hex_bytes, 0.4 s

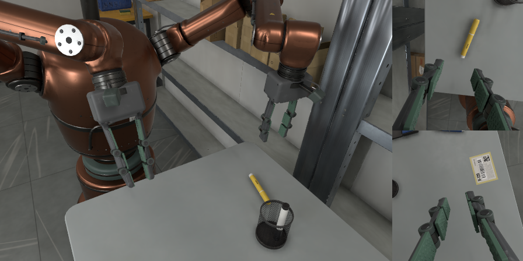R -119 423 429, 24 89 -38, -85 0 -52, 31. L 219 472 643, -3 100 8, -93 0 -36, 50. Camera 1412, 0 59 81, 100 0 0

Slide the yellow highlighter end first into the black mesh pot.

6E3C516D47E75F883BC679868E1B128077BA87EA2C
